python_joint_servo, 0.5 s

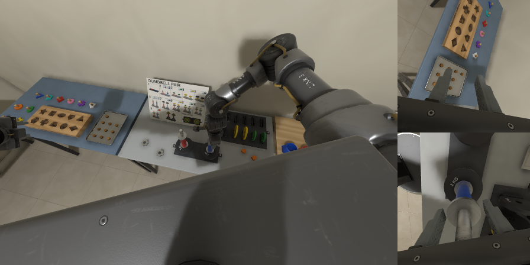R joints 83 17 -127 113 -56 -20 -84, 389 -157 193, 1 0 -100, 100 -8 1, 64. L joints 79 83 -92 106 -41 -34 1, 538 609 393, 65 28 -71, 76 -25 60, 40. Torso joints 930. Base. Head -14 62. Camera 113 -16 861, 46 -11 -88, -24 -97 0
right.servo_j([1.453, 0.297, -2.209, 1.965, -0.976, -0.355, -1.467])
right.gripper.move(0.064)
left.servo_j([1.377, 1.457, -1.603, 1.851, -0.722, -0.597, 0.010])
left.gripper.move(0.040)
torso.move(0.930)
base.move(0.000, 0.000, 0.000)
head.move(-0.241, 1.080)

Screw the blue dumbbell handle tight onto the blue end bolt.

right.servo_j([1.457, 0.299, -2.216, 1.967, -0.963, -0.352, -2.575])
